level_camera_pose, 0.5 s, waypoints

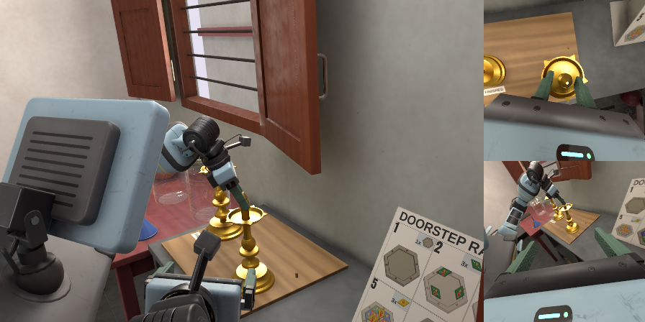R -81 357 525, 8 28 96, 99 11 -12, 110. L -40 464 990, 40 91 5, 13 0 -99, 41. Base. Camera 718, -3 34 94, 100 9 0
R480589381508528596599511488110 L490616498540591505513500401041 B500500500

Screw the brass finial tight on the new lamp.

L490618497505600502524501403041
